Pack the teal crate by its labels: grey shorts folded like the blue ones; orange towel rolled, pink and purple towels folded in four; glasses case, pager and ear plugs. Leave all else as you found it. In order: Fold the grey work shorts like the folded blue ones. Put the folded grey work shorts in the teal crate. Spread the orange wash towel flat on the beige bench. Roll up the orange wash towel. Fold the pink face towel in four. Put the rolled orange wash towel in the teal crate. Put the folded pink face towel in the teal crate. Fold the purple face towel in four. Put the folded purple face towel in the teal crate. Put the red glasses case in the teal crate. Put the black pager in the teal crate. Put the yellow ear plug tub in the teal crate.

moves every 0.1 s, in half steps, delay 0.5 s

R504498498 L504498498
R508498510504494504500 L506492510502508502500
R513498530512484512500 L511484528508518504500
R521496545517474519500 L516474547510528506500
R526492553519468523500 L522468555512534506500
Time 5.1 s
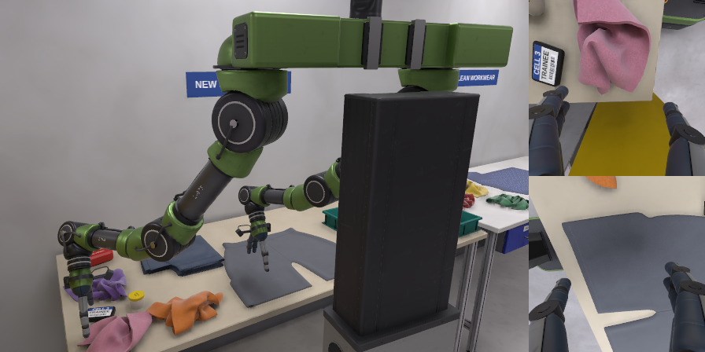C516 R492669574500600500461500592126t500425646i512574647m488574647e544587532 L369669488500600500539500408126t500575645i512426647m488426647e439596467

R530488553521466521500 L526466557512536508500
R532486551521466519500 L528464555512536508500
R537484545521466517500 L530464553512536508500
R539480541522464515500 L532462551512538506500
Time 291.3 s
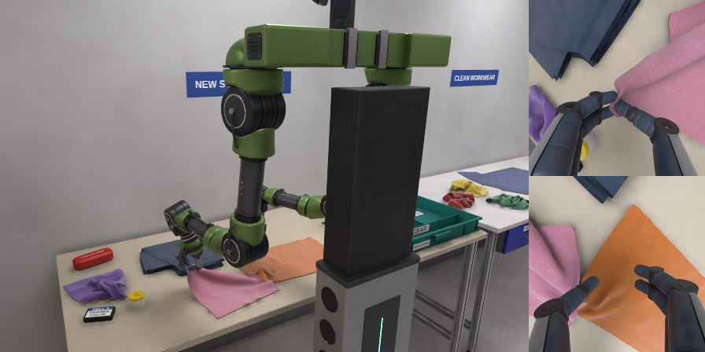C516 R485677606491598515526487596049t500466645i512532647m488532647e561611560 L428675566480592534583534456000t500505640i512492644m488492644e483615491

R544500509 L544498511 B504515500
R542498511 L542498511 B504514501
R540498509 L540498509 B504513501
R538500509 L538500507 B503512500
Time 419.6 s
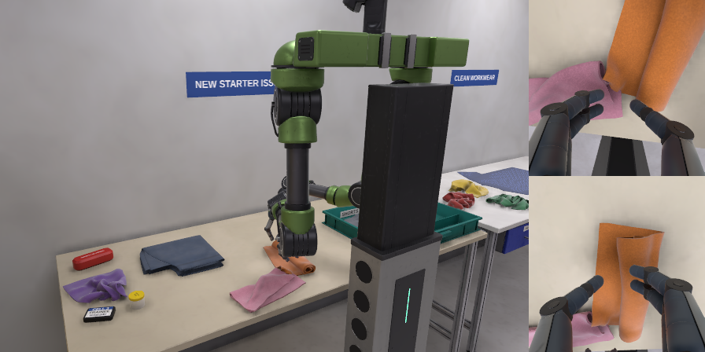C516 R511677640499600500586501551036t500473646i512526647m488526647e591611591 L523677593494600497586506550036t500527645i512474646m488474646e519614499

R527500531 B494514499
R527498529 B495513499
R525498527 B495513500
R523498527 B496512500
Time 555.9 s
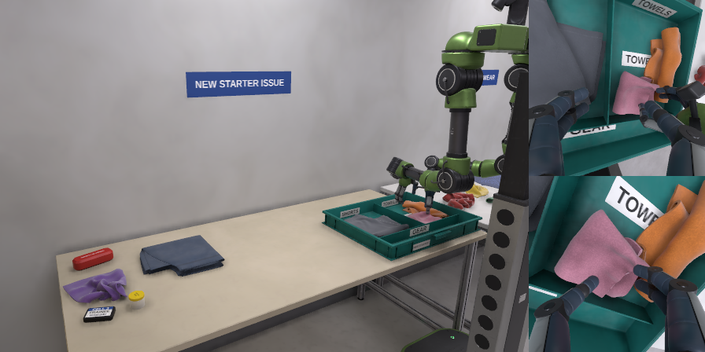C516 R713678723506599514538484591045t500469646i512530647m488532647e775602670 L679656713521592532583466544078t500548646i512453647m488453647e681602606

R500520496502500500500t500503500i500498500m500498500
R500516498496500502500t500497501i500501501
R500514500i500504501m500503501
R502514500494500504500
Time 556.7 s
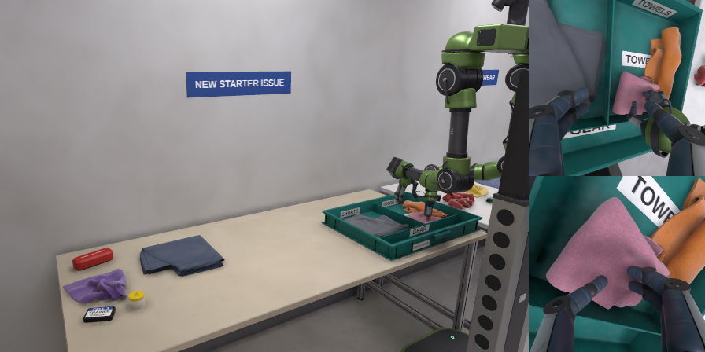C516 R712686720510597522537476590030t500476645i512523646m488524646e775602670 L679656713521592532583466544078t500548646i512453647m488453647e681602606

R499498518492478502500t500490500
R500498512496484502500t500490500m500506500
R500498506t500493500m500504500
hold
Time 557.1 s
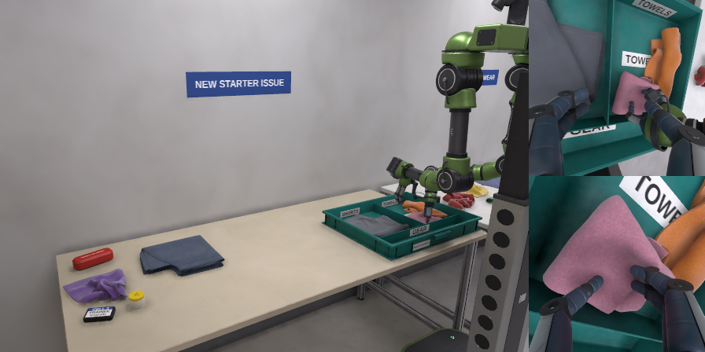C516 R712688721507598519535479591041t500471645i512529646m488528646e774602671 L679656713521592532583466544078t500548646i512453647m488453647e681602606

R502498500500498500500t500498500m500501500
Rt500503500i500498500m500497500
Rt500509499i500494499m500493499
R500500498t500515498i500490499m500489499
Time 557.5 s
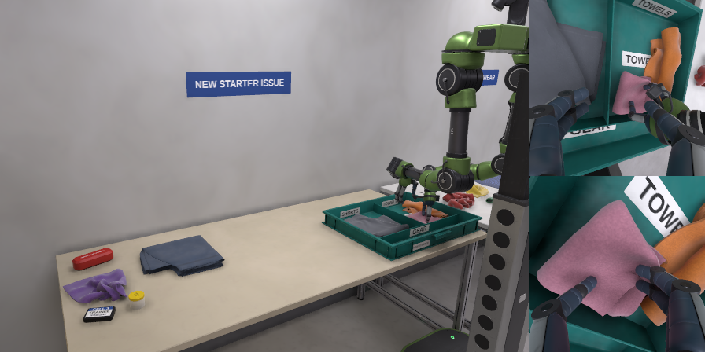C516 R712688724504599516525483595056t500461645i512534646m488535646e771602674 L679656713521592532583466544078t500548646i512453647m488453647e681602606

Rt500513498i500490499m500490499
Rt500507499m500494500
R500498504498494500500t500500501i500499500m500499500
R500498510496488502500i500502501m500502501
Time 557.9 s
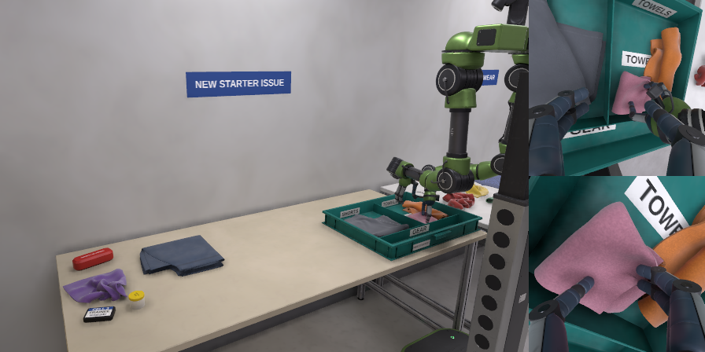C516 R712688724504599516524483596058t500460645i512534646m488535646e771602674 L679656713521592532583466544078t500548646i512453647m488453647e681602606

R499498516494484502500t500488501i500513501m500512501
R499498518496484502500t500490501i500511501m500510501
R497498518496486500500t500491501i500510501m500510501
R497498518496486500500t500498500i500504500m500502500
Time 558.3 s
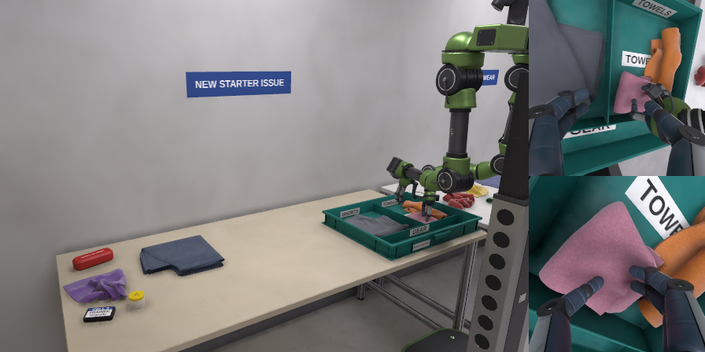C516 R712688724504599516524483596034t500474644i512524645m488525645e771602674 L679656713521592532583466544078t500548646i512453647m488453647e681602606

R497498518496488500500t500492500i500509500m500509500
R497498518496488500500t500497500i500503500m500503500
R497492516498490500500t500491500i500509500m500509500
R500482510t500497500i500502500m500502500
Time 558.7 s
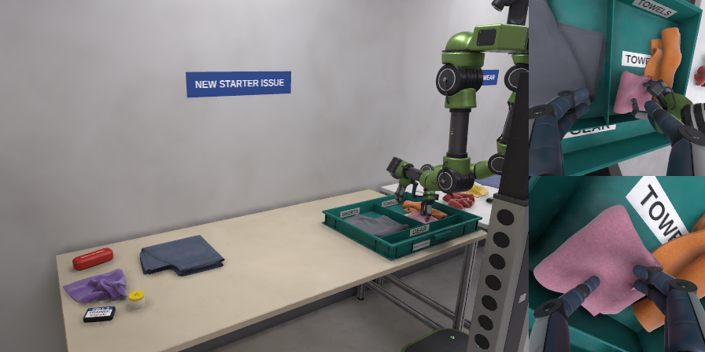C516 R711688726502599514516486598052t500464645i512533646m488534647e768602677 L679656713521592532583466544078t500548646i512453647m488453647e681602606

R500474506500496500500t500491500i500510500m500510500
R500468504t500495500i500502500m500502500
R502468512502506500500t500492500i500509500m500510500
R503468524502520500500i500503500m500503500
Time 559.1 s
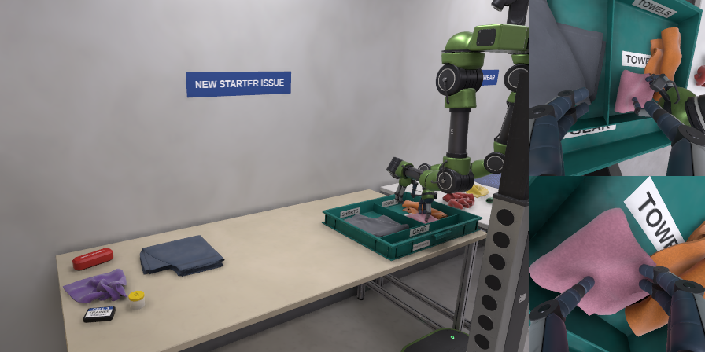C516 R711688730501599512509488599063t500459645i512539647m488539647e766602680 L679656713521592532583466544078t500548646i512453647m488453647e681602606

R505470534502530500500t500492500i500510500m500510500
R505472538502536502500t500493500i500505500m500505500
R505472540502538502500t500492500i500510500m500510500
R507470540502538502500t500495500i500504500m500504500
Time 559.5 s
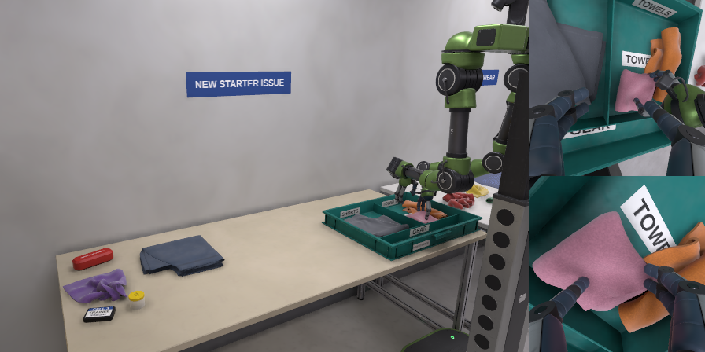C516 R710684731501599511507488599078t500451646i512546647m488546647e766602680 L679656713521592532583466544078t500548646i512453647m488453647e681602606

R507470542502540502500t500492500i500510500m500510500
R507470542502540502500t500497500i500504500m500504500
R507472542502540500500t500494500i500509499m500508499
R507472540502538500500t500498500i500504499m500504499
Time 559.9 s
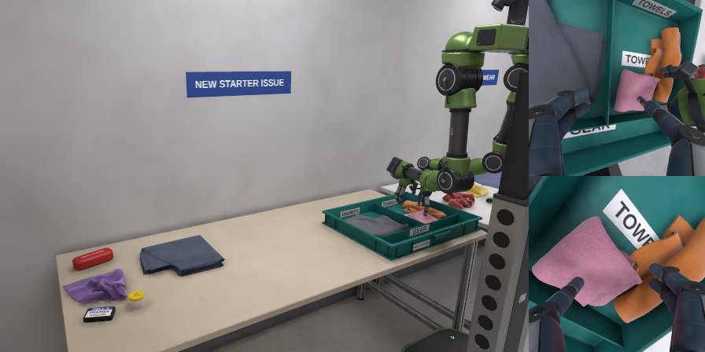C516 R711680736502599512520488597093t500443646i512554647m488554647e766602681 L679656713521592532583466544078t500548646i512453647m488453647e681602606

R505472542504538500500t500495500i500506500m500506500
R505470542504538502500t500498500i500502500m500502500
R507470542504538502500t500496500i500504500m500504500
R507470540502538502500t500498500i500502500m500502500
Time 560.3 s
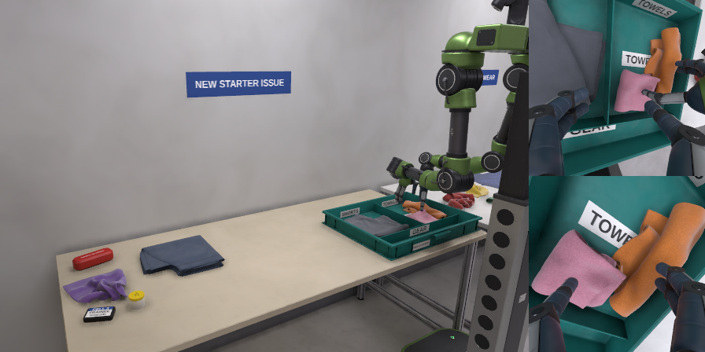C516 R712675743504599512543487589110t500435646i512563647m488563647e765602683 L679656713521592532583466544078t500548646i512453647m488453647e681602606

R507472540502538502500t500496500i500504500m500504500
R507472542502540502500t500498500i500502500m500502500
R507472540502540500500t500497500i500503500m500503500
R505472540504538500500
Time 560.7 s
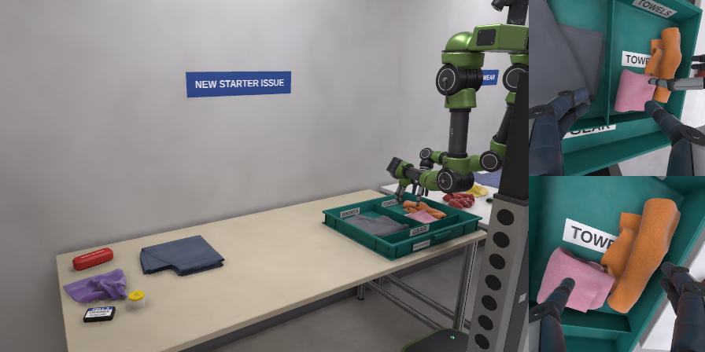C516 R713670750506599512561486578121t500430646i512569647m488568647e765601684 L679656713521592532583466544078t500548646i512453647m488453647e681602606

R505476532502530500500i500501500
hold
hold
hold
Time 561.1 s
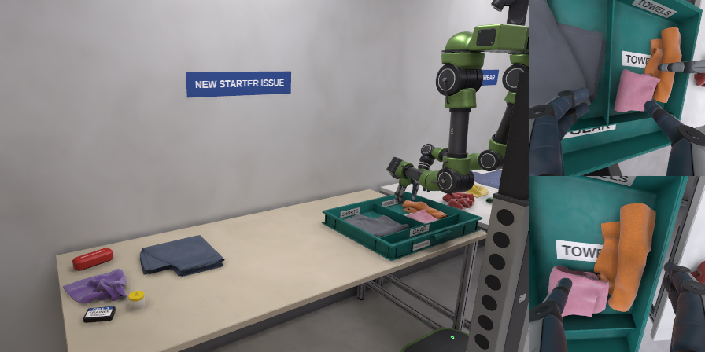C516 R714666757508599512577486562126t500426646i512573647m488573647e765601687 L679656713521592532583466544078t500548646i512453647m488453647e681602606

hold
hold
B500501500
B500504500
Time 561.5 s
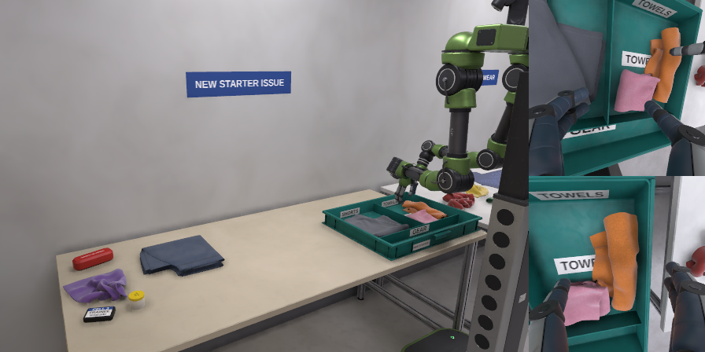C516 R714663762510599511585486550126t500425645i512574646m488574647e764601688 L679656713521592532583466544078t500548646i512453647m488453647e681602606

B500508500
B500511500
R496498496 B500515500
B500519500
B500522500
